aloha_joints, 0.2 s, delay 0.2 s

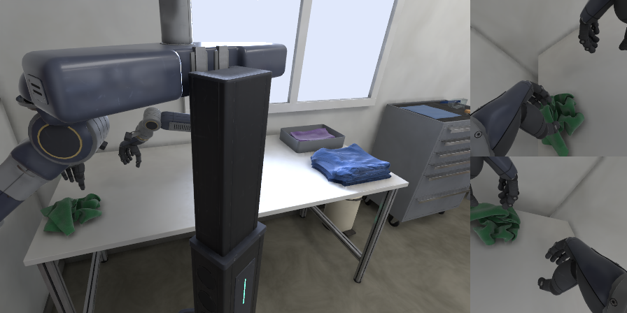R joints 49 48 -91 104 26 -67 38, 495 -98 964, 2 1 -100, 95 30 2, 44, tips 15 18 125, 21 76 125, 4 76 126, -12 76 122, -28 79 109. L joints 48 50 -92 103 27 -66 40, 495 101 963, 3 -1 -100, -95 30 -3, 44, tips 15 -17 124, 21 -76 125, 4 -76 125, -12 -77 121, -28 -79 109. Torso joints 691. Base. Camera -414 369 1491, 55 -70 -46, -77 -63 4
[0.845, 0.879, -1.611, 1.806, 0.471, -1.147, 0.696, 0.46, 0.015, -0.017, 0.124, 0.021, -0.076, 0.125, 0.004, -0.076, 0.125, -0.012, -0.077, 0.121, -0.028, -0.079, 0.109, 0.847, 0.840, -1.581, 1.807, 0.456, -1.169, 0.659, 0.45, 0.015, 0.018, 0.125, 0.021, 0.076, 0.125, 0.004, 0.076, 0.126, -0.012, 0.076, 0.122, -0.028, 0.079, 0.109, 0.691, 0.000, 0.000, 0.000]

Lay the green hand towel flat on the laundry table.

[0.837, 0.879, -1.609, 1.805, 0.466, -1.153, 0.701, 0.46, 0.015, -0.017, 0.124, 0.021, -0.076, 0.125, 0.004, -0.077, 0.125, -0.012, -0.077, 0.121, -0.028, -0.079, 0.109, 0.857, 0.840, -1.584, 1.809, 0.459, -1.164, 0.653, 0.46, 0.015, 0.017, 0.125, 0.021, 0.076, 0.125, 0.004, 0.076, 0.126, -0.012, 0.077, 0.122, -0.028, 0.079, 0.109, 0.691, 0.014, 0.056, 0.045]
